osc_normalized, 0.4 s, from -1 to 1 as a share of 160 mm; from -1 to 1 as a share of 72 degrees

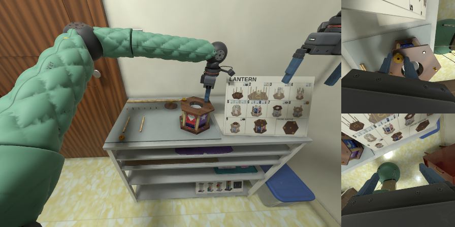R 561 -355 321, 0 0 -100, 0 -100 0, 110. L 711 -90 160, 0 0 -100, -98 22 0, 33. Base. Camera 147 11 446, 80 13 -59, 16 -99 0

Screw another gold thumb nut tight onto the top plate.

[-0.001, -0.002, 0.000, 0.000, 0.000, 0.000, -1.00, 0.000, -0.003, -0.003, 0.000, 0.000, 0.000, 0.49, 0.000, 0.000, 0.000]
